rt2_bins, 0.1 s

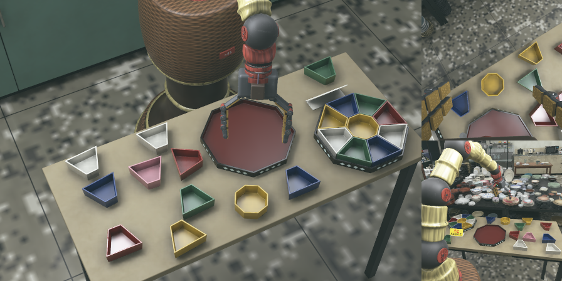R 736 -291 1072, 32 -23 -92, -60 -80 0, 132. Camera 1572 -971 2439, -51 34 -79, 56 83 -1

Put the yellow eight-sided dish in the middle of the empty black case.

0 128 128 122 128 128 128 0
